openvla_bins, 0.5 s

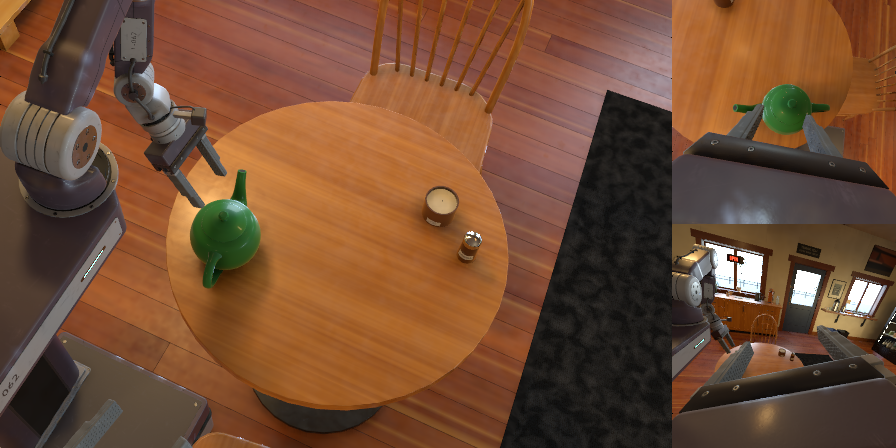R -224 242 950, 53 -69 50, 81 24 -54, 110. L -240 -72 1523, 36 63 69, -46 76 -45, 68. Camera 1508, 6 -49 -87

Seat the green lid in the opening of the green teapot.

127 128 128 128 128 128 255 101 83 117 128 128 128 159
